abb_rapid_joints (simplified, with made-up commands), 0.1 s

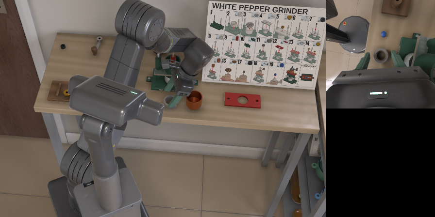R joints 58 45 84 19 69 37, 301 -369 46, 10 41 -91, 97 -24 0, 63. Torso joints 467. Base. Camera -630 86 1372, 54 -25 -80, -41 -91 1
MoveAbsJ [57.6,45.5,84.2,19.0,68.9,36.6], v10, fine, tool0;
g_MoveTo 63.5;
Set_torso [467.4];
Set_base [0.0,0.0,0.0];

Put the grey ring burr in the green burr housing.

MoveAbsJ [57.6,46.7,84.4,19.2,67.5,36.0], v100, fine, tool0;
